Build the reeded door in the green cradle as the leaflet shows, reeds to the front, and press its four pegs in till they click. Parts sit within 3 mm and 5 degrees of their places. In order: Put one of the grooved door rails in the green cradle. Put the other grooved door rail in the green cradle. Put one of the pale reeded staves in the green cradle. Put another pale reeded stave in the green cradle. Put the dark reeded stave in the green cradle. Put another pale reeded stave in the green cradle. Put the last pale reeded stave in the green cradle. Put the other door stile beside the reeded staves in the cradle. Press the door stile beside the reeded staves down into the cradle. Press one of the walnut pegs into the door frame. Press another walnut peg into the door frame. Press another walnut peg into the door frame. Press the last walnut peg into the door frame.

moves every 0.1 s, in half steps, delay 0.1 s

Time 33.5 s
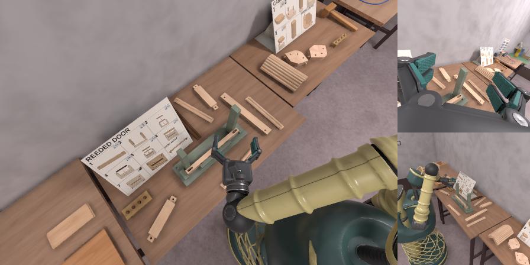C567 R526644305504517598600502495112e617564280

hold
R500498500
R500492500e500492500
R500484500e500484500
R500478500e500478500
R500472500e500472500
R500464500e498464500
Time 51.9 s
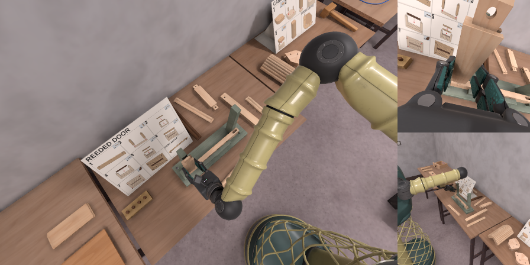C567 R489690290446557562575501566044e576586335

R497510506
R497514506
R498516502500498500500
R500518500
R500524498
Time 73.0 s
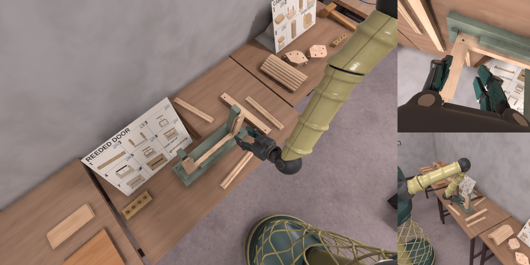C567 R545692326453559566421506439053e602555344

R419458477512512490500
R413466502510510489500e443474450
R414484531506508489500e465486468
R419500554504506490500e477496482
R426514569500504490500e487506494
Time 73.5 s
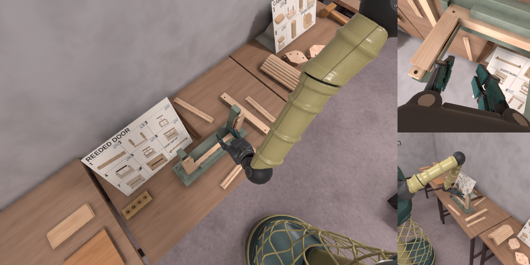C567 R521684328467556576417520449050e583549330

R435522575496500489500
R443528580493498491500
R446532583491496491500
R450536585487492490500e509526518
R454540586485490492500e515530523
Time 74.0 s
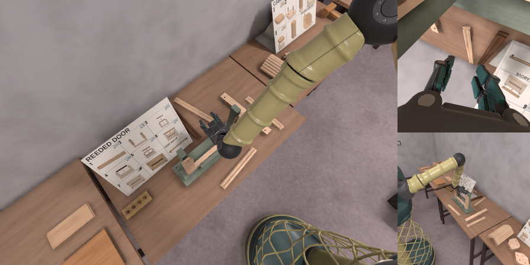C567 R506692347472563572419525447050e581552330

R458544584481490491500e513532522
R458548582479488491500
R458552582475484492500
R461554577473482492500
R469548568475484494500
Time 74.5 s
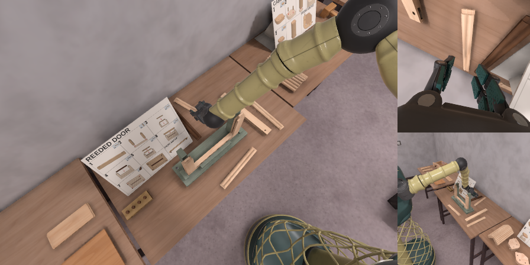C567 R492706372471580553429519432050e581564335

R473544556476486496500e491542505
R476538547478486497500e498546510
R478536537480486497500e515558523
R481534531482488497500e528566531
R486532526484490497500
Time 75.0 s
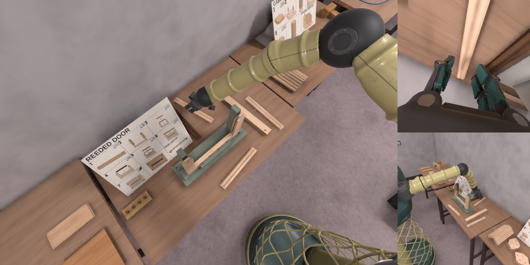C567 R485717384469589533438508422050e582578339

R487526518488490498500
R490522513490492500500
R492518509490494500500
R497512508
R497506504496498501500
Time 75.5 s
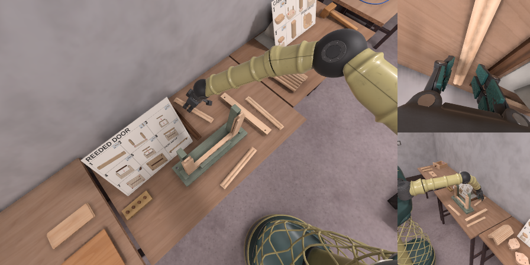C567 R482723387469592522443501418050e588591344

R500502500
hold
hold
hold
hold
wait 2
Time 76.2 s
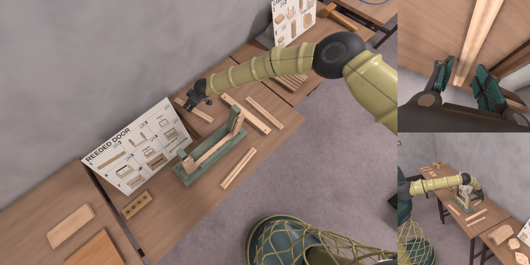C567 R482724388468593521444499417050e589594345

R498510498
R498522498
R500526498502498500500
R500520498
R500510500500500500500
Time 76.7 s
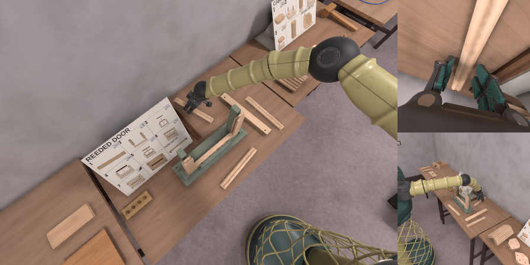C567 R482728387468592521444500417050e588597344

hold
hold
R498498498500500500460
R498498498500500500460
R500498498500500500460
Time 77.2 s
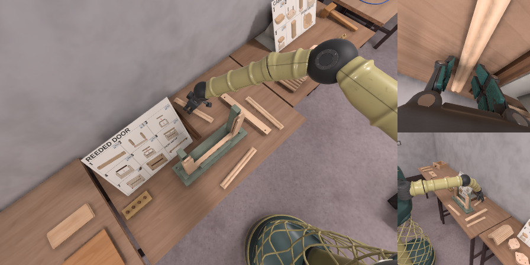C567 R482729387468593521444500417031e588598344

R500498498500500500469
hold
hold
R500492498
R502480498502498500500
R509460495509494497500
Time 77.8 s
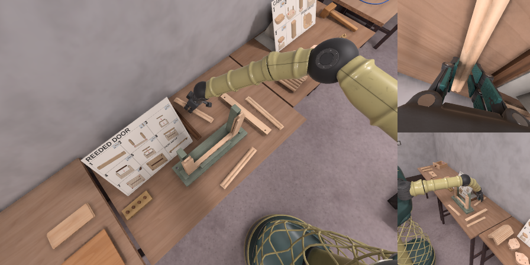C567 R482727387468592521445500417031e589596344

R516440488515488494500e495416493
R524422479524482492500
R532410475532476489500
R539404472537470486500
R539400470537468486500
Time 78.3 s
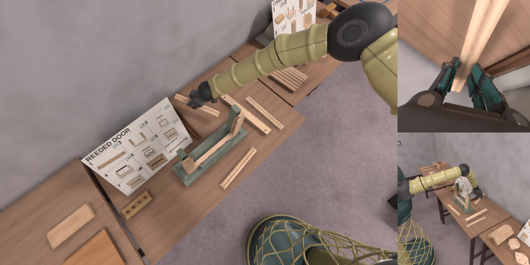C567 R488709383468588535460521411031e586573340

R540400466536468488500e517390472
R540402464536468490500e538406488
R539406460536466492500e549420496
R535404457535466494500e555426497
R534408449535466495500e559434499
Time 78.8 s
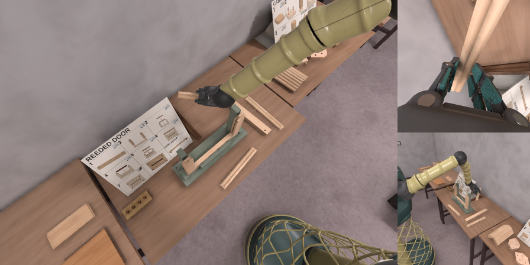C567 R499683374462576552491553416031e592545335

R531410444537464498500e557440499
R528414436538464502500e555450499
R528424427538464504500e549460498
R525436417540464506500e535472499
R521450408541464509500e516486501
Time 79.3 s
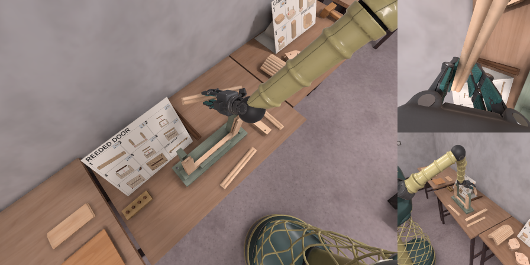C567 R509659354440554559517581443031e609528334

R514470399543466511500e488508500
R508490396542466515500e462528498
R506508400542468517500e436548496
R505520408542472519500e420564495
R503524419537476520500e416570493
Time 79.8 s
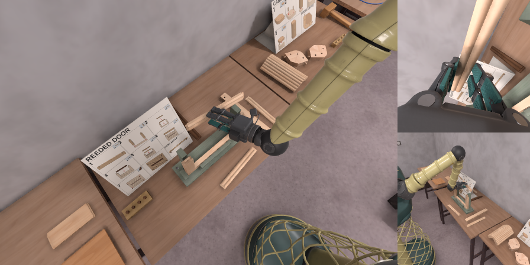C567 R512657328419523553517597483031e598535333

R503526432531480519500e421570489
R503526444524486514500e433562487
R503524454517490511500
R503518468509494508500
R501512478
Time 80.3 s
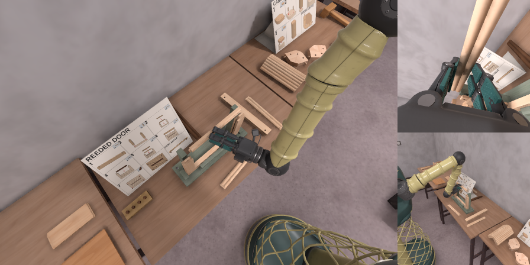C567 R513664314411503545506600504031e582550330

R502506488502500500500
R501500496502500500500
hold
hold
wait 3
R500508498
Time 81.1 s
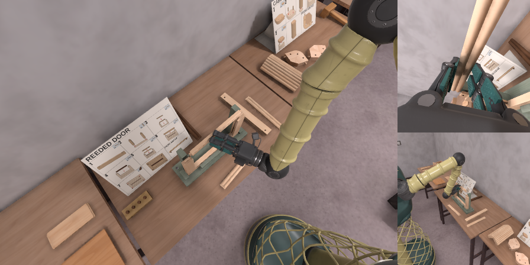C567 R513664313411503545505600504031e581551330

R500520500
R500530500
R498534500
R498530500e489532504
R500524498e493526505
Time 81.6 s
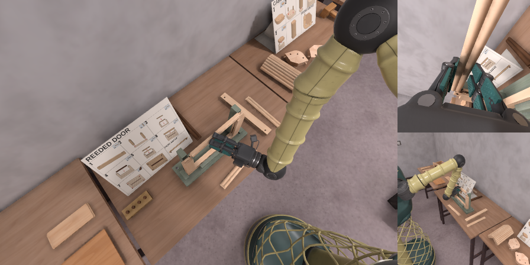C567 R513672313411502545505600505031e577558330

R500518498e495520503
R498514498500498502500
R496512497497498504500
R498514498495500505500
R502522498495500505500
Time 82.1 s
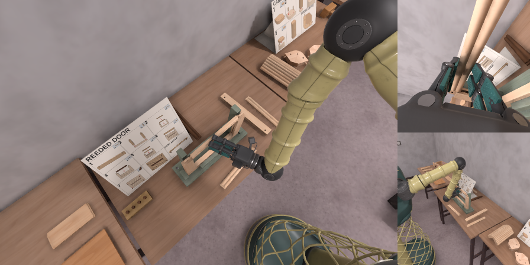C567 R512676313411501545503600502031e576564331

R502530500495500505500
R500544502
R500558500500500502500e484558501
R500568498e482568499
R502570500e484570497
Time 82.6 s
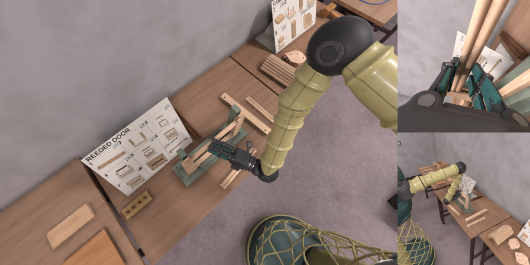C567 R512690313411499545499600500031e572578331

R502570500e485564496
R500568498e483564491
R498562498e487560492
R500550498
R500534500
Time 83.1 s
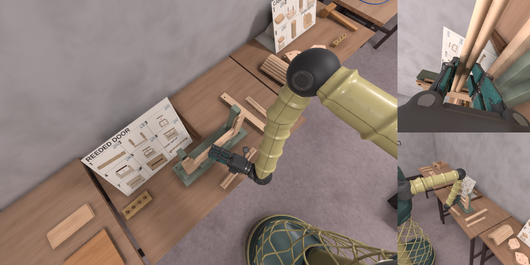C567 R513707313411499545499600500031e569595330

R500518500
hold
hold
hold
R500500500
hold
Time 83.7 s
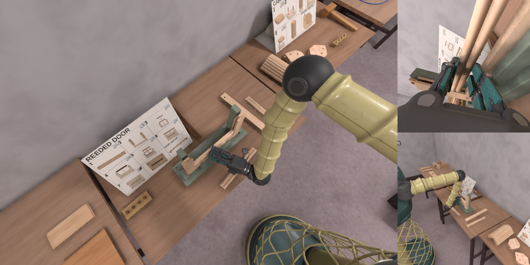C567 R513710313411500545500600500031e568597329

R500500500
R500500500
hold
hold
R500500500500500500511
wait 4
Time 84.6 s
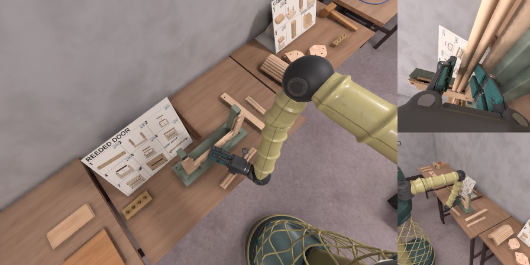C567 R513710313411500545500600500042e568597329

hold
R498498500496500497500
R498498500491500492500
R498496502484500485500
R498494502479500480500
R498492502475500478500e529438521
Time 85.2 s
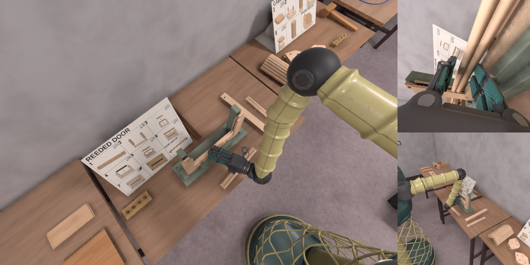C567 R512710314411510544507599491042e570592330

R498492502471500477500
R498494502472500475500
R498496502472498475500
R498496502472498475500
R500496500474500476500e533440511
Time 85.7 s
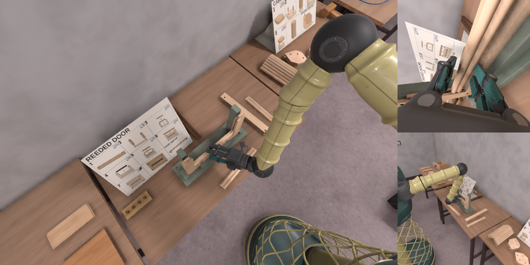C567 R511708314417543536531588464042e579572335

R503494494475500478500
R510488489479500480500
R520476479484500485500
R529468468487498490508
R536466467486494496500
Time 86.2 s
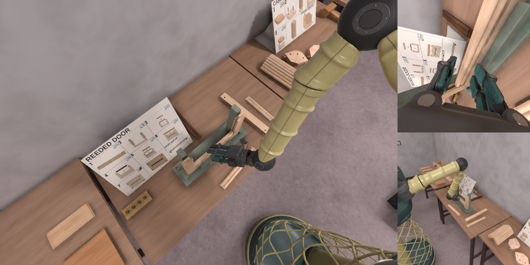C567 R515705311425560528543576450042e584561336

R539472472486488502500e569484537
R538484480480480511500e605520565
R533494483475474518500e625546577
R531502485471470520500e615550565
R527506482469468519500e616556559
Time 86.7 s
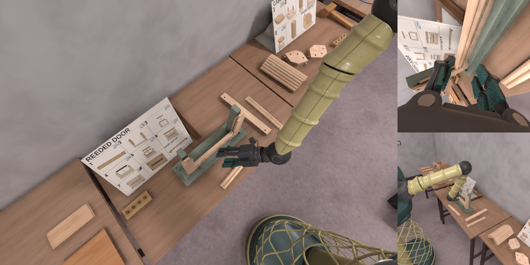C567 R525700304417556500547568444050e610562350

R527508482469470515500
R531514485472472510500
R532518489473474504500
R532526491472476498500e574556520
R532534491474480488500e512516504
